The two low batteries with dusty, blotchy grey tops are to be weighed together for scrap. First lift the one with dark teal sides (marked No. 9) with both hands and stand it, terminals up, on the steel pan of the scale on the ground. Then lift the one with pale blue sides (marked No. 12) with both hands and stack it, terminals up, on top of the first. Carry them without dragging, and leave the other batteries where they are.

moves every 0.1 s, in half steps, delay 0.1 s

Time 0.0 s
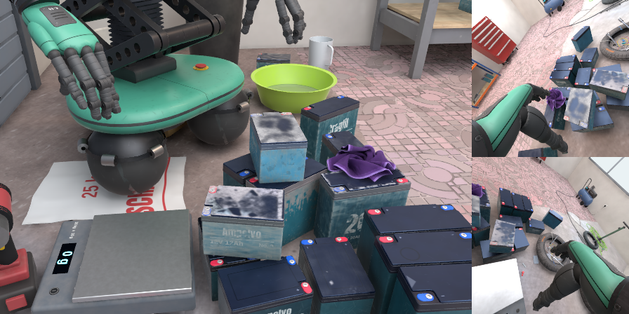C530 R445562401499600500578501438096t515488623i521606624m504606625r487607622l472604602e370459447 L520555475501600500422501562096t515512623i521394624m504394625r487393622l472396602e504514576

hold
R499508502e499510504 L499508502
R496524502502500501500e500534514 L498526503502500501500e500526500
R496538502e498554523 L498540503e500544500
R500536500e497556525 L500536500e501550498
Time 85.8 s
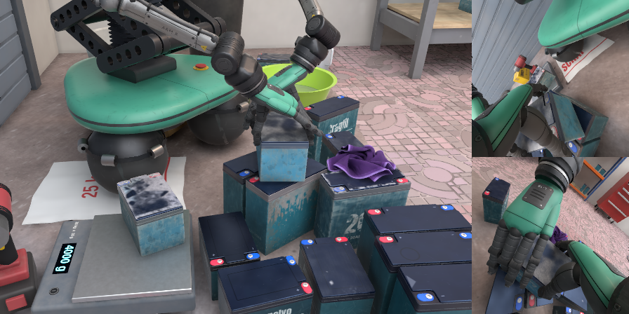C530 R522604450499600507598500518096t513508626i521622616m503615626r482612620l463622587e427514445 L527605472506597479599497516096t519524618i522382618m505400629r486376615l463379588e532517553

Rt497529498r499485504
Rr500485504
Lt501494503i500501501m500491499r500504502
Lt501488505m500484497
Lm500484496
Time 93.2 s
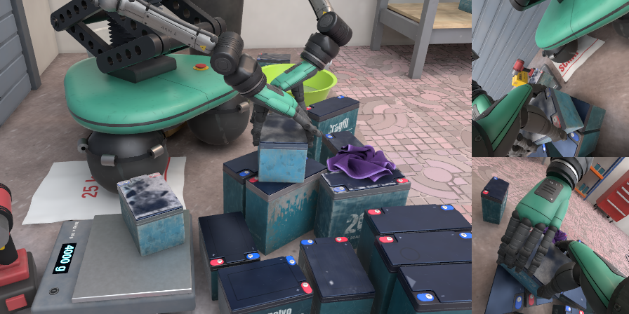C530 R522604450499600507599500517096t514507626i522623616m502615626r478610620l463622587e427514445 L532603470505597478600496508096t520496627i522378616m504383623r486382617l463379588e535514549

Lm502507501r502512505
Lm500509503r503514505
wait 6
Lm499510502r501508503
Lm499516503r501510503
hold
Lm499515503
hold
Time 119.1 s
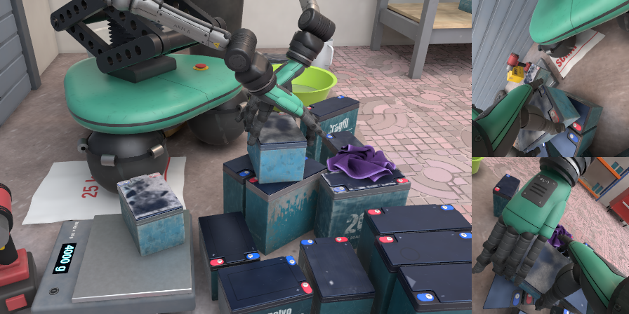C530 R523604450491600503596508527096t511489623i526640600m504613624r487610621l463622587e432514444 L529604472517596478598485513096t523483626i526360601m501375621r484377615l463379588e534516555

hold
Rt497503501
Rt494506501
Rt492506500
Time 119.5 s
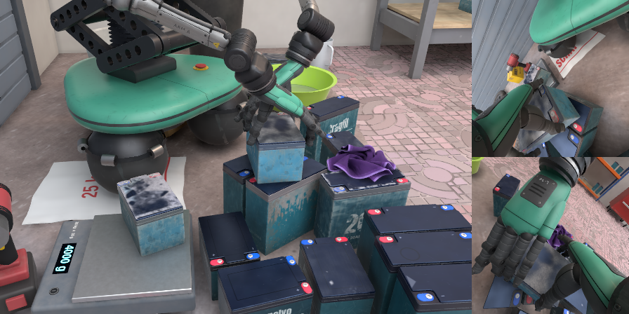C530 R523604450491600503596508527096t511488623i526640600m504613624r487610621l463622587e432514444 L528604472517596477598486512096t523483626i526359601m501375620r484376615l463379588e534516555

Rt492506500
R503498500t496504500
Rt502505501
hold
hold
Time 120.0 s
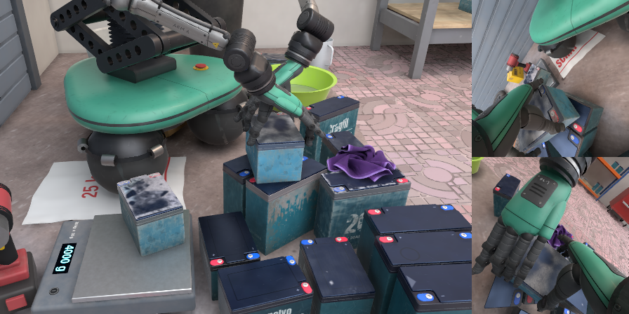C530 R523605450491600503596508527096t508489622i526640600m504613624r487610621l463622587e432514444 L528604472517596477598485512096t523483626i526359601m502375620r484376614l463379588e534516555

Rt501505502
Rt501505502
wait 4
Rm500487502r500490502
Rm499484502r499484504
Rm499484502r497484503
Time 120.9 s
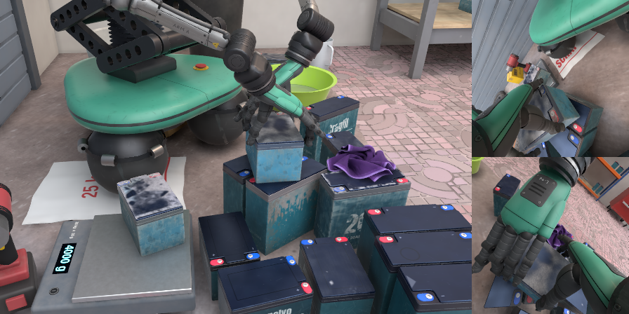C530 R523604450491600503596508527096t510489622i526640600m504610625r487608621l463622587e432514444 L528604472517596477598486512096t523483626i526359601m502374620r484376614l463379588e534516555

Rm498484500r496484502
R503498500m500484500r498484501
Rm501484500r499484501
Rm503485499r500484500
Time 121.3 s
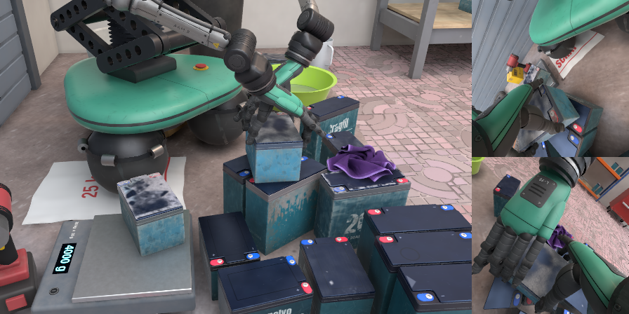C530 R523604450491600504596507527096t511485621i526640600m502597626r483593624l463622587e432514444 L528604472517596477598486511096t522483626i526359600m502374620r485375614l463379588e534517555

R498498499499500502500m504485499r499484500
Rm504485499r499484499
Rm504485498r500484499
Rm503485498
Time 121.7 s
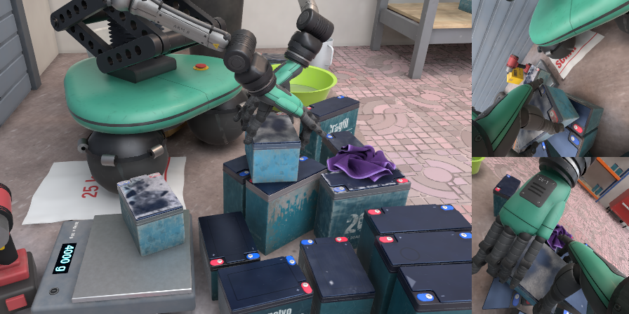C530 R523605450492600503596507527096t514481620i526640600m504593627r482588624l463622587e432514444 L527604472516596477598486511096t521482626i526359600m503373620r485374613l463379588e534517555

R500496500
Rt497494497m500508500r499508500
Rt498498500m500516499r498514499
Rt498499500r499516498
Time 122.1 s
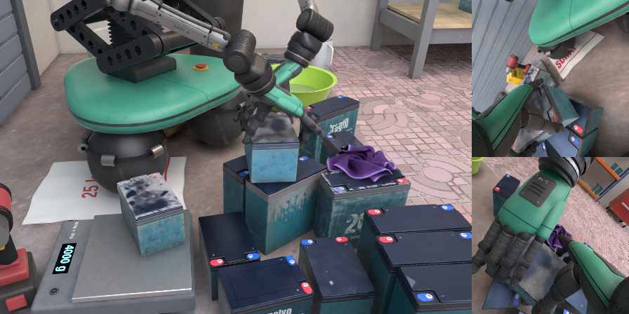C530 R523605450492600503596507527096t514479619i526640600m506592626r482587624l463622587e432514444 L527604472516596477598486511096t520482626i526359600m503373619r486373613l463379588e534516555

R500500500m500516497r499516497
Rt499499499m500511498r500511497
Rr500507499
Rm500504500r500505499
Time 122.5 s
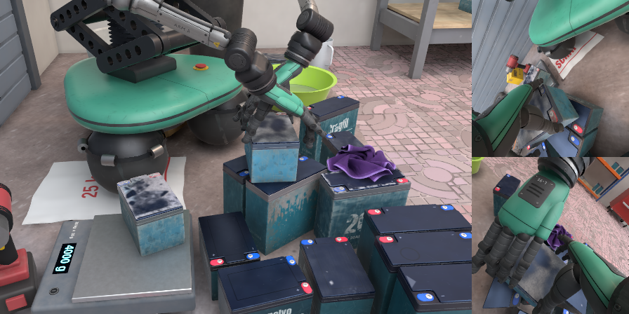C530 R523604450491600503596508527096t513477618i526640600m506612624r480607622l463622587e432514444 L527604472516596477598486511096t520482626i526359600m503373619r486373613l463379588e534516555

Rt500499500
Rt501499500r500502500
hold
Rr500501500
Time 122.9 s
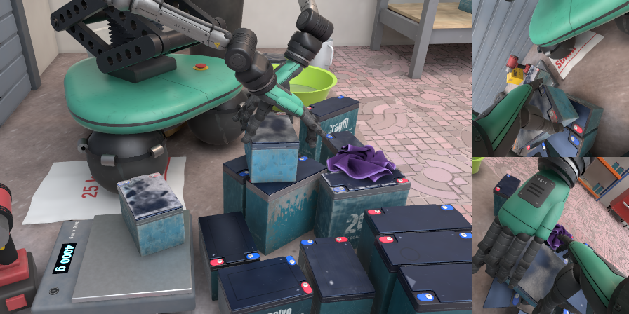C530 R523604450491600503596508527096t513476618i526640600m506616624r480612621l463622587e432514444 L527604472516596477598486511096t520482626i526359600m503373619r486373613l463379588e534516555

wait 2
R484500499t499500500
R470500498
R470500498m499500500r502500500
R480498498r504501499
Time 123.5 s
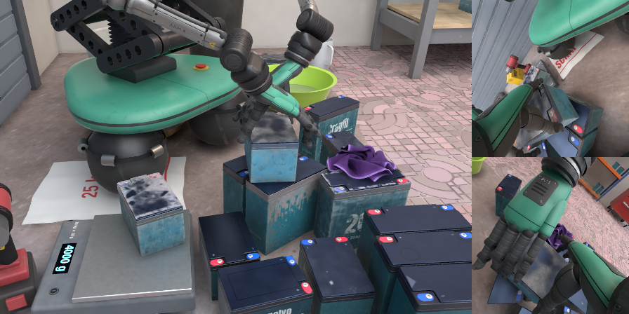C530 R520604450491600503596508527096t513477618i526640600m506616624r480613621l463622587e430514444 L527604472516596477598486510096t519482626i526359600m503373619r486373613l463379588e534516555

Rr505501499
Rm499500500r504501499
Rr503501499
hold
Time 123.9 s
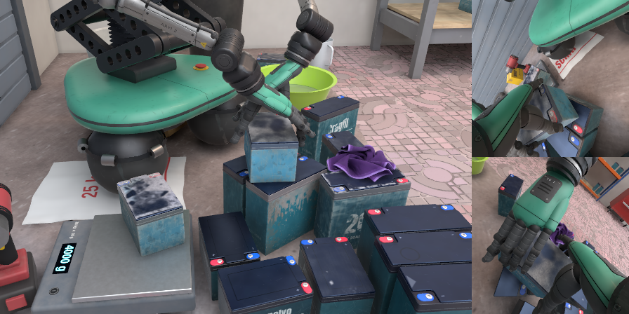C530 R518604449491600503596508527096t513477618i526640600m505616624r485614620l463622587e427513443 L527604472516596477598486510096t519482626i526359600m503373619r486373612l463379588e534516555

Rm500491501r502493502
Rm500484503r501488503
Rm500484503r500488503
Rm499484502r500489502
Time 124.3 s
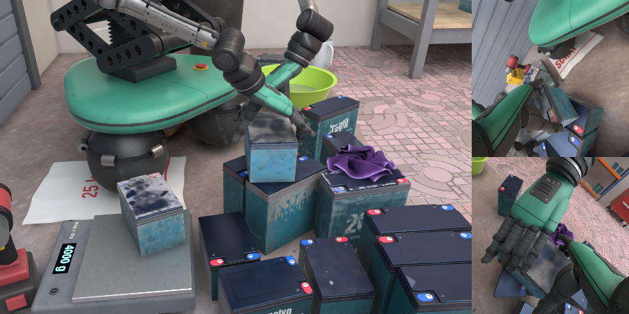C530 R518604450491600503596508527096t513476618i526640600m504610625r487606622l463622587e427513443 L527604472516596477598486510096t519482626i526359600m504372619r486372612l463379588e534516555

Rm500484502r500487502
Rm500484501r500486502 Lt506471496
Rm501484501r501485502
Rm501484500r502486501 Lm500523508
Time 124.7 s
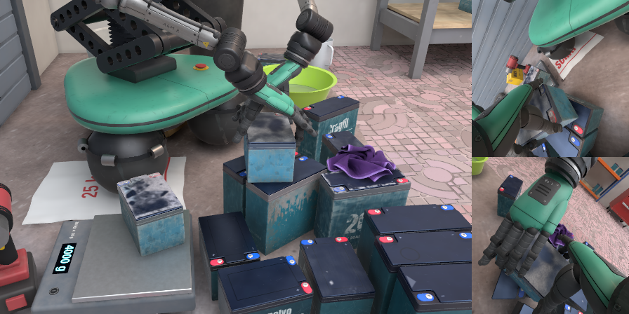C530 R519604450492600503596507528096t513476618i526640600m503603627r486598623l463622587e428513443 L527604472516596477598486510096t517482626i526359600m504372619r487372611l463379588e534517555

Rm502484500 Lt508471496r500522511
Rm502484500
Rm503484500
hold
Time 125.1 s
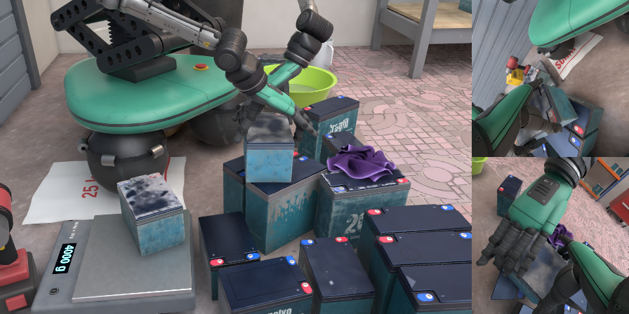C530 R519604450492600503596507527096t513476618i526640600m504599627r487595624l463622587e428513443 L527604472516596477599486509096t517481626i526359600m505371618r487371611l463379588e534516555

Rm502484500
Ri499494506m501500501r501500501
Ri498496505m501511499r500509499
Ri498495505m501516497r500514497
Ri498495505m501516496r499515496
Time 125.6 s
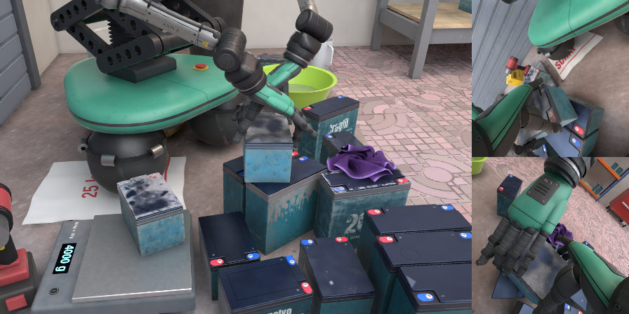C530 R518604449491600503596508527096t512476618i525637604m505602627r488597624l463622587e428513443 L527604472516596477599486509096t517481626i526358600m505371618r487371611l463379588e533516555

R497500500i499492507m500512497r499515495
Ri499493506m499503500r499507498
Ri499490508m499497501r500501500
Rm499495501r500497502
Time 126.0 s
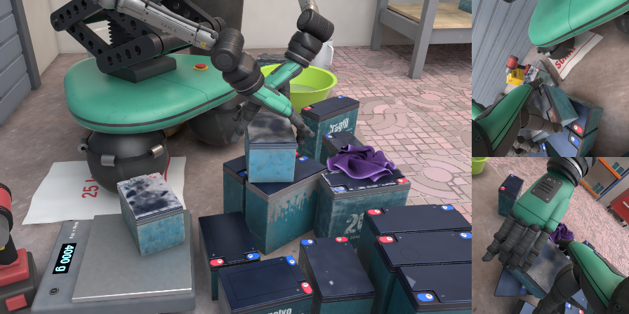C530 R518604449491600503596508527096t512476618i524629611m505619624r487615619l463622587e427513443 L527604472516596477598486510096t518481626i526358599m504372619r486371612l463379588e534516555

hold
R500500500i500496503r500498500
Ri500495503m500499500
Ri500495504
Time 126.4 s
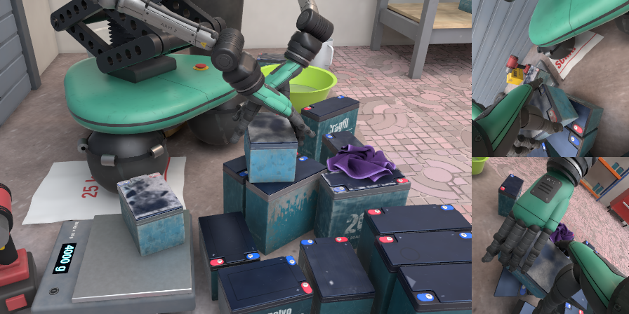C530 R518604449491600503596508527096t513476618i523622616m504614625r487611620l463622587e427513443 L527604472516596477598486510096t519481626i526358599m504372619r486372612l463379588e534516555

hold
Lt496490500i500499499m500498499r500499500
Ri499497502 Lt483517498m500496499r499497498
Ri499499501 Lm500496499r499498498
Ri499503498 Lm499502502r499504502
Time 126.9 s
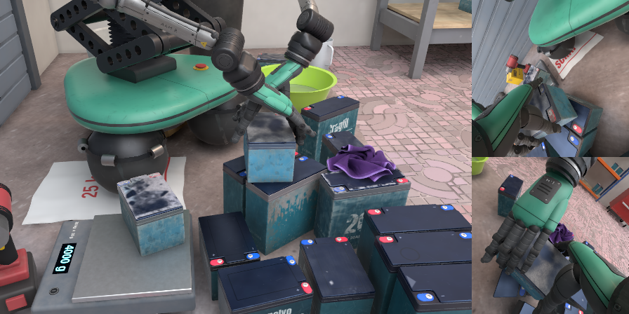C530 R518604450491600503596507527096t513476618i523619618m504613625r487611620l463622587e427513443 L528604472516596477598486511096t509486626i526357599m504365616r486366608l463379588e534516555

R500500500i500506496 Li500501500m499509504r499508505
Lm498512506r500513509
Ri501506496 L508498499500496500500i500502502m498514507r499512508
Ri502506496 Lm497515507
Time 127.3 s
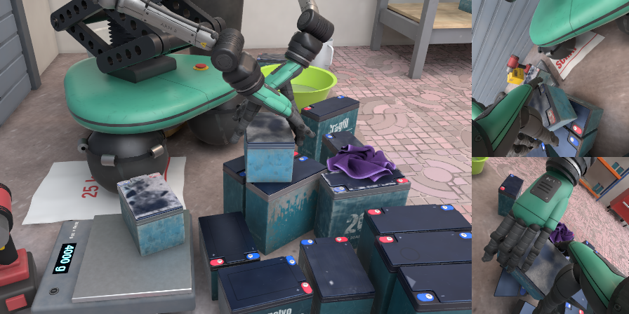C530 R518604449491600503596508527096t512476618i522622616m504613625r487611620l463622587e427513443 L527604472515596477598487511096t502499624i526359599m504369617r486369610l463379588e534517556

Ri501502499 Lm497514506r499510507
Ri500498502 Lm496511504r499508506
Lm497507503r499505504
Ri500497502 Lm497502501r498503502
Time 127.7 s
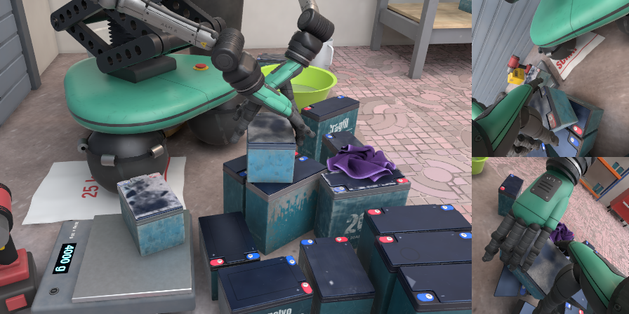C530 R518604449491600503596508527096t513476618i523625615m504613625r487611620l463622587e427513443 L527604472515596477599487511096t502498624i526360601m503375620r486373613l463379588e534517556

Ri500498502 Lm498497499r499501501
Ri500497502 Lm499494497r499499499
R500500500500502500500i500495503 L505500496m500492495r500499498
R500500500500506500500 L495500497500502500500m502493495r500499498
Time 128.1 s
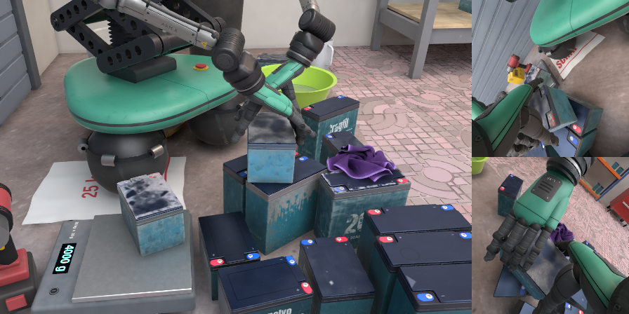C530 R518604449491600503596508527096t513476618i523622616m504613625r487611620l463622587e427513443 L528604472515596477598487512096t502498624i526360601m502370618r486369611l463379588e534516556

R500500500500510500500i500495503 L486500495500506500500m502498499r500501500
R498500499499514502500 L482500495500510500500m501503502r500501501
R496502499499514502500i499500500 L485498494500510500500m501505504
R496502499499510502500i499504497 L491498496500508500500r499500501
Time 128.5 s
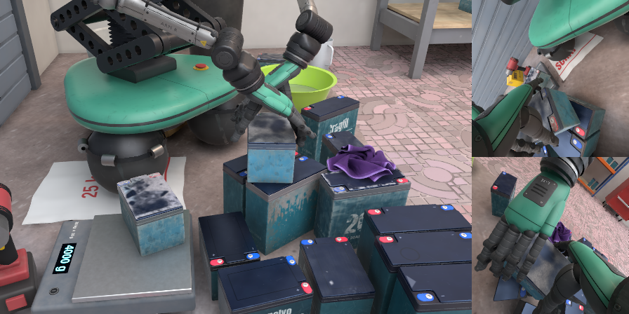C530 R518604450491600504598508519096t513476618i523620618m504613625r487611620l463622587e426514445 L525604471514596477599487507096t502499624i526360601m504367617r486370610l463379588e533516554

R496500499i499506496 L492498497500506500500
Ri499506496
R497500500i499506496
Ri500504497 Lt496501500
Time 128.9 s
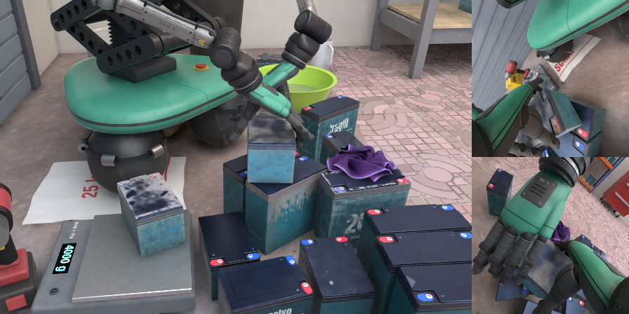C530 R517604449491599504598509516096t512476618i522625614m504613625r487611620l463622587e425514446 L525604471514596476599487504096t503502623i526360601m504370619r485370611l463379588e533516553

Ri500497502 Lt494506498
Ri501495504m499498500 Lt487520490i498507507m500512505r501509505
Ri501496503 Lt490517491i498505506m500514506r502514508
R500500500i501496503m499497500 Lt495503498i498506506m500512505r502513507
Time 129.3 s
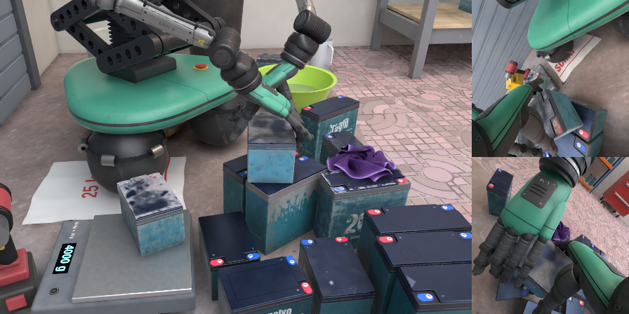C530 R517604450491599504598509516096t513476618i522624615m504614624r487611620l463622587e425514446 L524604471513596476599487503096t494514618i525363604m504376621r485375614l463379588e533516553

Ri501495503 Lt501487504i499508507m500508502r501510504
Ri502496502m500498500 Li499512509
Ri502497502m501499501 Lt501491503i499512508
Rm502500501
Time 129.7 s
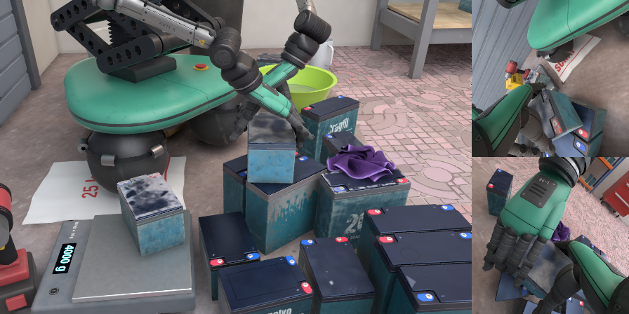C530 R518604449491600504598509516096t513476618i523621617m503612624r487611620l463622587e425514446 L524604471514596476599487504096t492506620i523374614m504387625r487387620l463379588e533516553

Ri501498501m502501501
R497500500i500498501
Ri499501499m500501500
Ri499505497m499500500
Ri499506496
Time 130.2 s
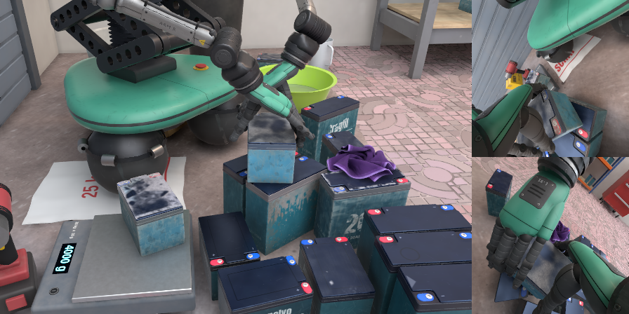C530 R518604449491600504598508516096t512476618i523621617m505614625r487611620l463622587e425514446 L524604471514596476599487504096t492504621i523380617m504387625r487387620l463379588e533516553

Ri499506496
Rt500507503i500501499m499501499r501499501
Rt501516506i500496502m499499499
Ri501495504m499498500
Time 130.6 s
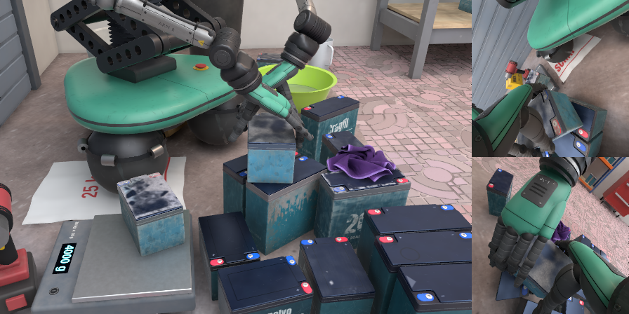C530 R517604449491599504598509516096t512477618i522627613m504614625r487611620l463622587e425514446 L524604471514596476599487503096t492505621i523380617m504387625r487387620l463379588e533516553

Rm500498500r500499500
Rm500498501
Ri500498501m501497501
Ri500497502
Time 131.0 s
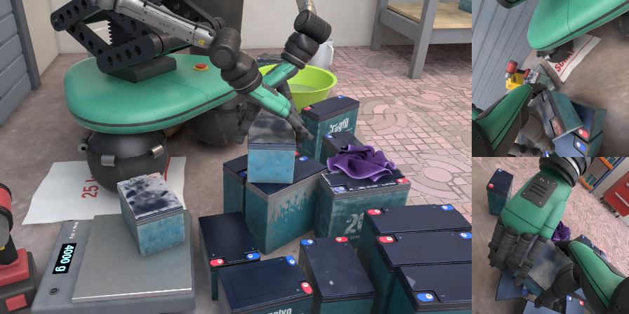C530 R517604449491599504598509516096t513492624i523622616m504613624r487610621l463622587e425514446 L524604471514596476599487504096t492505621i523380617m504387625r487387620l463379588e533516553

Ri500495503
Ri500494503m501498501
Ri500494503
Rm501500501
R497500500i500494503m500501500
Rm500501499
Rm499501499 Lt517505503
Ri500494503m499500499
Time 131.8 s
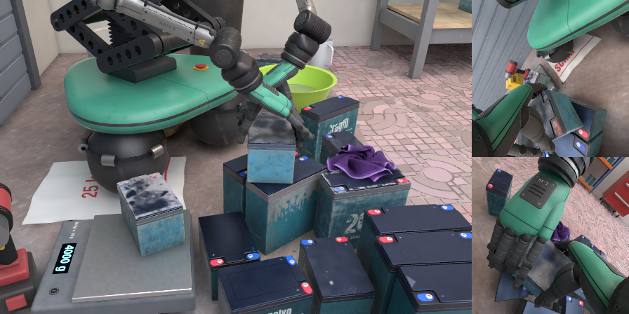C530 R518604449491600504598508516096t513492624i523618618m505613625r487610621l463622587e425514446 L524604471514596476599487504096t493505621i523380617m504387625r487387620l463379588e533516553

Lt517504502
Lt510502501
Ri501494503
hold
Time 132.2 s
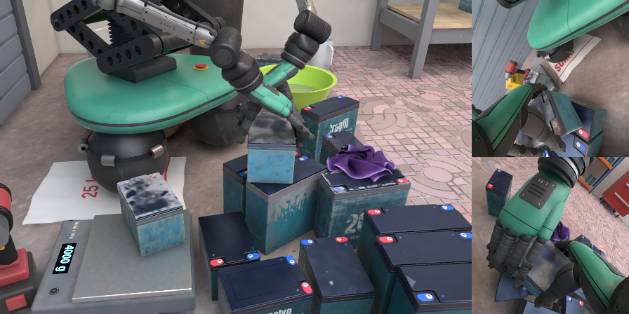C530 R518604449491600504598508516096t513492624i522618618m504613624r487610621l463622587e425514446 L524604471514596476599487504096t513510623i523380617m504387625r487387620l463379588e533516553

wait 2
Ri501495503
hold
Ri501496502
Ri502498501
Ri502499500
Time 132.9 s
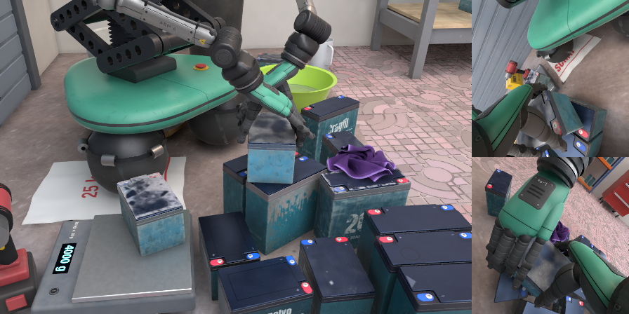C530 R518604449491600504598508516096t513492624i523620618m504613624r487610621l463622587e425514446 L524604471514596476599487504096t515510624i523380617m504387625r487387620l463379588e533516553

Ri502503498
Ri502506496 L503500502
Ri502506496 L507500505t501499500
Ri501506496
Ri501505496m500500501
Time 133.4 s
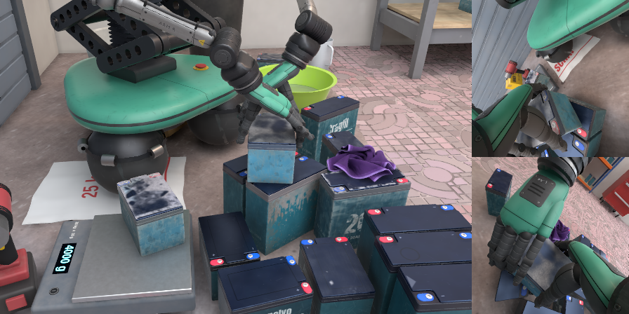C530 R518604449491600504598509516096t513492624i524625614m504614624r487610621l463622587e425514446 L525604471514596476599487503096t515510624i523380617m504387625r487387620l463379588e533516553

R499500502500500500500i500503497m501499501
Ri499496502m502498502
Ri499495503m502496502r500499501
Ri498496503 Lt499496500
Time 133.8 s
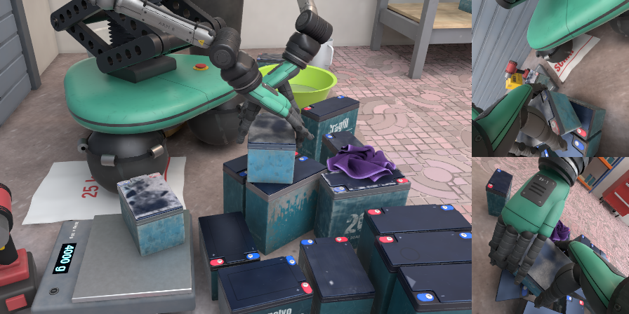C530 R518604450491600504598508516096t514492624i523625615m505614625r487610620l463622587e425514446 L525604471514596476599487504096t515509624i523380617m504387625r487387619l463379588e533516553

Ri499498501m500496500 Lt497489502r501501501
Ri499501500m499498499 Lt497475504
Ri500499500m498500498r500500499 Lt498469503
Ri500497501m498499498 Lt498464500r500502501
